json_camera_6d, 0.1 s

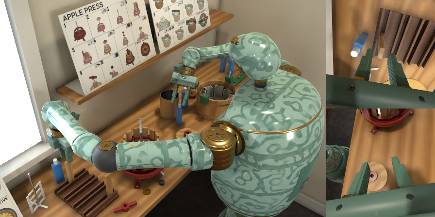R 67 -29 1514, -27 96 -4, -91 -25 32, 41. L -358 180 1280, -1 80 60, 78 38 -50, 28. Base. Camera 1057, 1 -81 -59
{"right": {"position": [0.067, -0.029, 1.514], "rotation": [-0.297, -0.123, -0.947, -0.915, -0.248, 0.319], "gripper": 0.041}, "left": {"position": [-0.358, 0.180, 1.280], "rotation": [0.631, -0.460, 0.625, 0.776, 0.381, -0.503], "gripper": 0.028}, "base": [0.000, 0.000, 0.000]}

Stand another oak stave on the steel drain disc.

{"right": {"position": [0.067, -0.029, 1.514], "rotation": [-0.297, -0.123, -0.947, -0.915, -0.248, 0.319], "gripper": 0.041}, "left": {"position": [-0.358, 0.198, 1.294], "rotation": [0.628, -0.462, 0.627, 0.779, 0.379, -0.501], "gripper": 0.028}, "base": [0.000, 0.000, 0.000]}
